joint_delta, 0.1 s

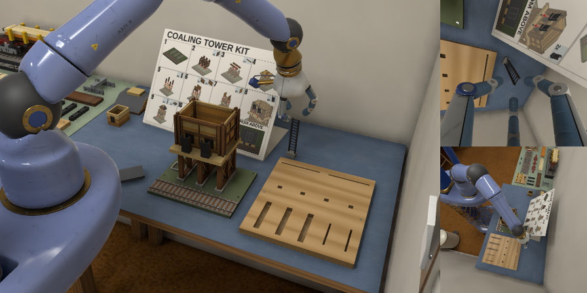R joints 26 52 -8 76 22 35 -35, 630 -306 142, 34 -7 -94, 92 -19 35, 42, tips 0 -29 147, 25 14 147, -25 15 147. Torso joints 572. Base. Camera -402 -561 733, 76 34 -56, 42 -91 1

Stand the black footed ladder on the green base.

R502505502498502498500501t500500500i500500500m500500500 B500500500
